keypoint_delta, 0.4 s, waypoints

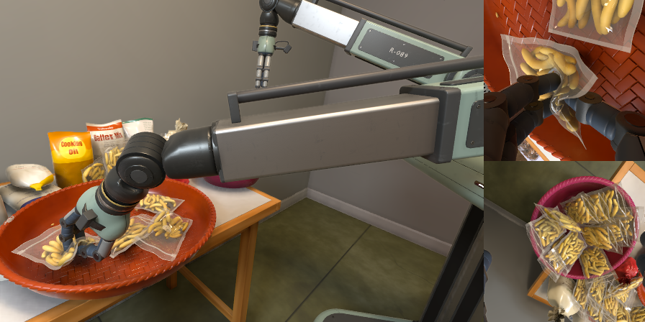R 73 29 915, 0 100 0, -11 0 -99, 126, tips 0 -75 146, 12 74 147, -12 74 147. L -262 316 374, -58 79 21, 71 61 -34, 1, tips 0 8 145, 12 -11 147, -12 -9 148. Camera 374, 3 33 94, 100 -9 0

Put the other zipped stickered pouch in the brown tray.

R500500500 L502511499497497502503502499t500492497i500506498m500509496
